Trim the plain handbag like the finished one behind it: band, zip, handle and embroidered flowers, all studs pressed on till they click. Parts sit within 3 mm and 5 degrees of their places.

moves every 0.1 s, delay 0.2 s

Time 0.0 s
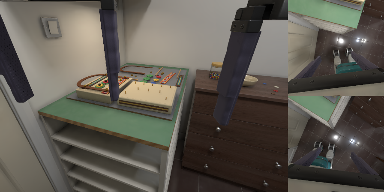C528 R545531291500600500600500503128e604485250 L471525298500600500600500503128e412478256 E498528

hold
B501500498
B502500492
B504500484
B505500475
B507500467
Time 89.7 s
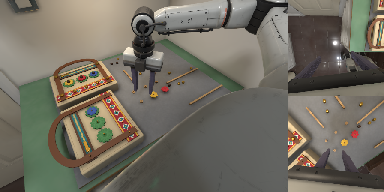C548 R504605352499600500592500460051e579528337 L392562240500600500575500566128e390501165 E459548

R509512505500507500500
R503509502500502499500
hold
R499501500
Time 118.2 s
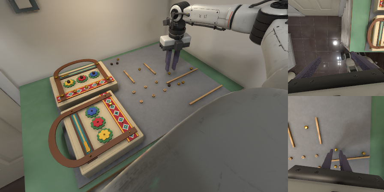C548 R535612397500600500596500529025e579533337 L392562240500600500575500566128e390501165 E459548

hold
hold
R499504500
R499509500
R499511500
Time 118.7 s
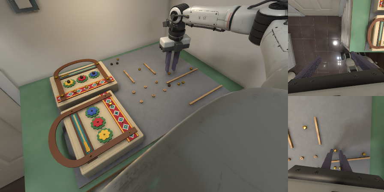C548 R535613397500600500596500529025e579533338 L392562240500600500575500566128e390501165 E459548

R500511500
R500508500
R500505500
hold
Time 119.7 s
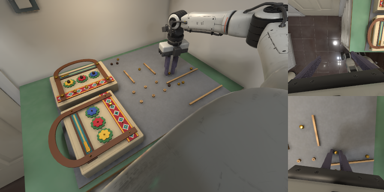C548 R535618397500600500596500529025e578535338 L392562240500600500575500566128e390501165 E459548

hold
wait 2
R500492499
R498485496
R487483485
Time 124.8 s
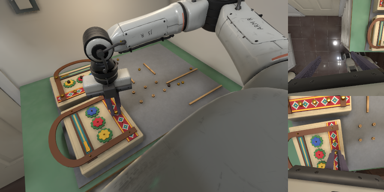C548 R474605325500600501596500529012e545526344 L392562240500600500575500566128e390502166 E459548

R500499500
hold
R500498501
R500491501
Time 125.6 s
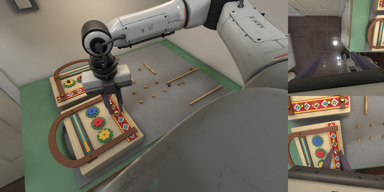C548 R476600326500600500596500528025e551524343 L392562240500600500575500566128e391501165 E459548

R543504531500517499500
R543507532500518499500
R544508532500518500500
R544508532500517500500
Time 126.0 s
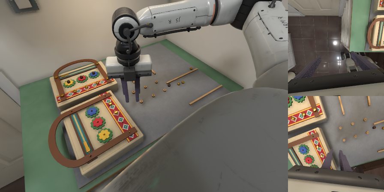C548 R494600338500600500600500503025e571526340 L392562240500600500575500566128e390502165 E459548

R543508532500517499500
R543507532500518499500
R543507532501518499500
R544508532501517500500
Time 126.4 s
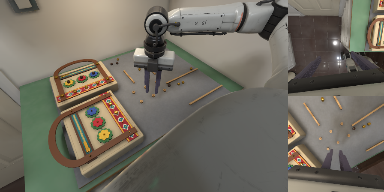C548 R513603352500600499597500476025e588531333 L392562240500600500575500566128e390502165 E459548

R544508532501517500500
R543507532500517499500
R542507532500517499500
R539508529501516500500
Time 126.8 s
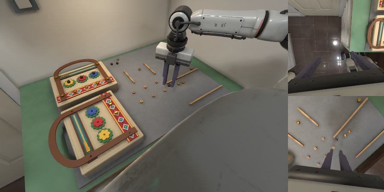C548 R533606366499600500587500451025e597534327 L392562240500600500575500566128e390502165 E459548

R534508525501514500500
R522510516501509499500
R510511508
R503508503
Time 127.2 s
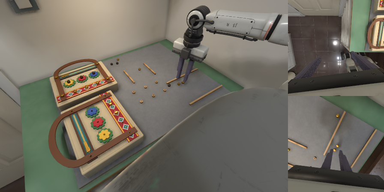C548 R549610378499600500574500433025e600535324 L392562240500600500575500566128e390501165 E459548

R500504500500500500500
hold
hold
hold
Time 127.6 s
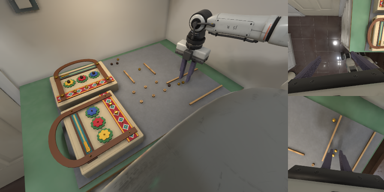C548 R550613379500600500573500432025e600535324 L392562240500600500575500566128e390501165 E459548

R499504500
R499508500
R500510499
R500510499
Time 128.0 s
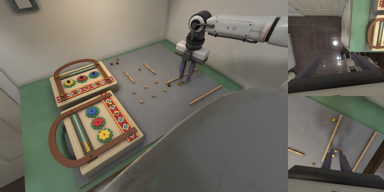C548 R550615379500600500573500432025e600535324 L392562240500600500575500566128e390501165 E459548

R500508500
R500505500
hold
R500501500
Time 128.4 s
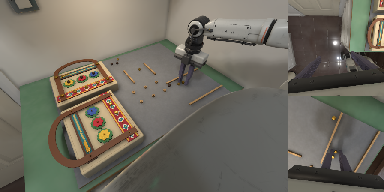C548 R550618379500600500573500432025e600535324 L392562240500600500575500566128e390501165 E459548

R500500500500500500474
hold
hold
hold
hold
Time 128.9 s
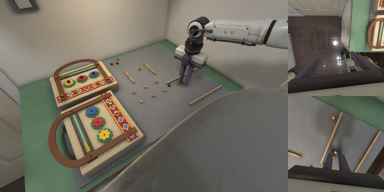C548 R550618379500600500573500432013e600535324 L392562240500600500575500566128e390501165 E459548

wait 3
R499492500
R497484497
R487483483
R476485469
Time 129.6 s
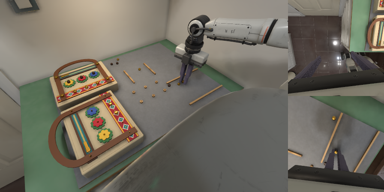C548 R549615378500600500573500432012e600535324 L392562240500600500575500566128e390501165 E459548

R470488463
R468490461
R467492460
R467492459e491494508 Le500500500
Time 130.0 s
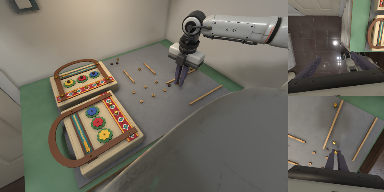C548 R537609363500600501573500432012e601535324 L392562240500600500575500566128e390501165 E459548

R467491459
R468490460
R468492460
R467492461
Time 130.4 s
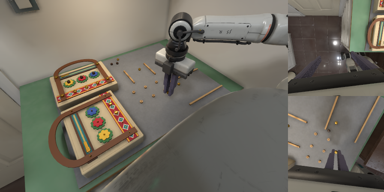C548 R523605346500600501573500432012e595532328 L392562240500600500575500566128e390501165 E459548

R467491460
R468491460e466488517
R468492460e462484516
R467492460e456485515
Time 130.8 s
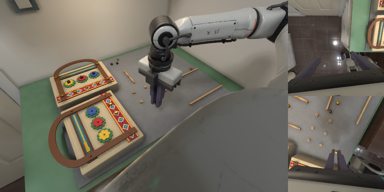C548 R508602328501600500574500432012e582528336 L392562240500600500575500566128e390501165 E459548

R467492460
R468494461
R473499466
R479503474
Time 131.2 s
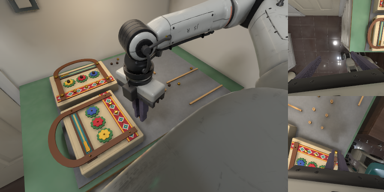C548 R494598311501600500573500432012e561522342 L392562240500600500575500566128e390501165 E459548

R488505486
R496506496
R499505500
hold
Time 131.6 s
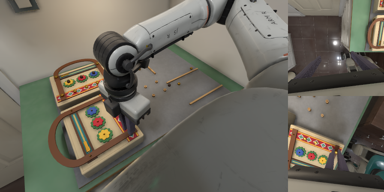C548 R488600304500600500573500432012e551522343 L392562240500600500575500566128e391501165 E459548

R500501500
hold
hold
hold
hold
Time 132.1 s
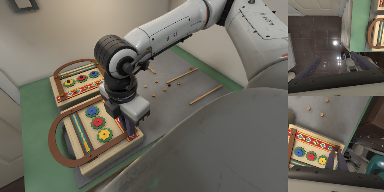C548 R488601304500600500573500432012e551522343 L392562240500600500575500566128e390501165 E459548

hold
R500501500501500499500
R500503500
R500504500
R500505500
R500505500
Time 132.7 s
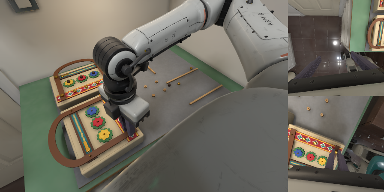C548 R488602304501600501573500432012e550522343 L392562240500600500575500566128e391501165 E459548

R500503500
hold
hold
R500504500
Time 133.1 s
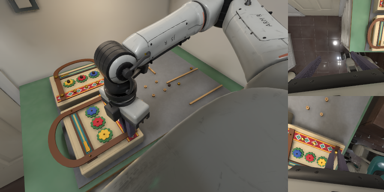C548 R488603304501600501573500432012e550523343 L392562240500600500575500566128e390501165 E459548

R500507500
R500510500
R500513500
R501514500
hold
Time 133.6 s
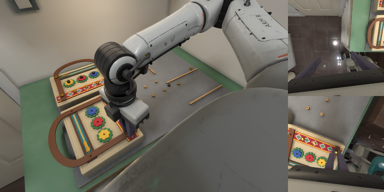C548 R488604304501600501573500432013e549524344 L392562240500600500575500566128e390501166 E459548

hold
R500506500
R500501500499500500510e499496499
R500499500e500495499
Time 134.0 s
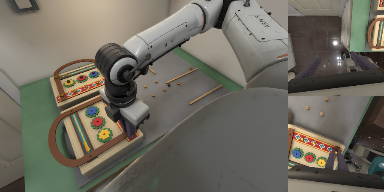C548 R488604304501600501573500432012e549524344 L392562240500600500575500566128e390501166 E459548

R500499500500500500500e500499500
hold
R500498500
R501492501
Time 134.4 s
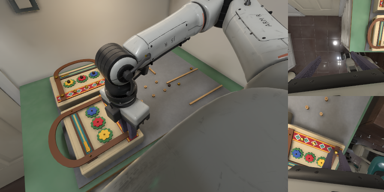C548 R488604304501600501573500432022e550523343 L392562240500600500575500566128e390501165 E459548

R503485504500500500503
R514486518
R525492534
R532499541
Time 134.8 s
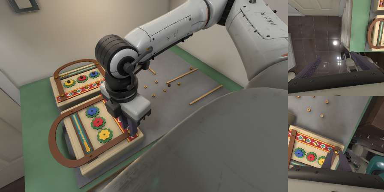C548 R491599307501600501573500432025e556522343 L392562240500600500575500566128e391501165 E459548

R532504542
R532507542
R532507542e541509484
R532508542e537507483
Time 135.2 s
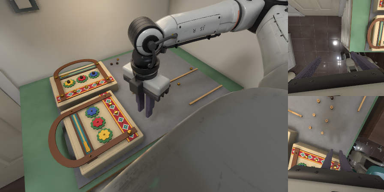C548 R504600325500600500573500432025e578527338 L392562240500600500575500566128e390502165 E459548

R532508542
R532508542
R532507542
R532507542500500500500
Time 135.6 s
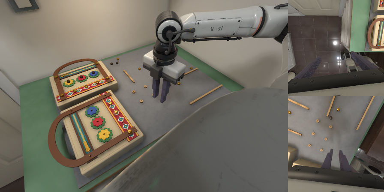C548 R519603343500600500573500432025e592531330 L392562240500600500575500566128e390501165 E459548

R531508543
R531508543
R531508541
R529507538
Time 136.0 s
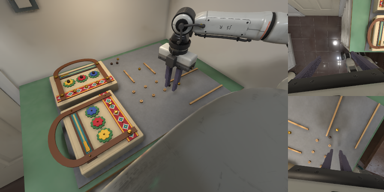C548 R533606362500600499573499432025e598533326 L392562240500600500575500566128e390501165 E459548

R524508532
R515510520
R506511509
R501508503
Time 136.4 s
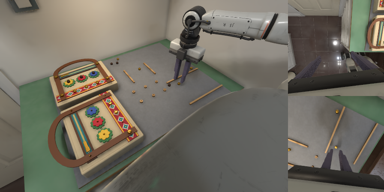C548 R543610375500600499573500432025e599534325 L392562240500600500575500566128e390501165 E459548

hold
R500501500
hold
hold
hold
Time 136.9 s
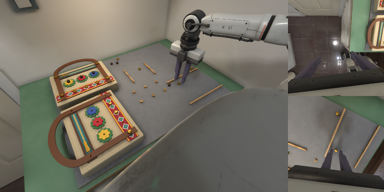C548 R544612376500600500573500432025e598534326 L392562240500600500575500566128e390501165 E459548

R500504500
R501508500
R501511500
R501511500
R500508501e499498501
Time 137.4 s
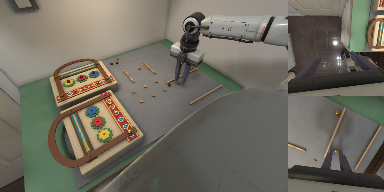C548 R544615376500600500573500432025e598535326 L392562240500600500575500566128e390501165 E459548

R500505500e499498501
Re500499500
R500501500
hold
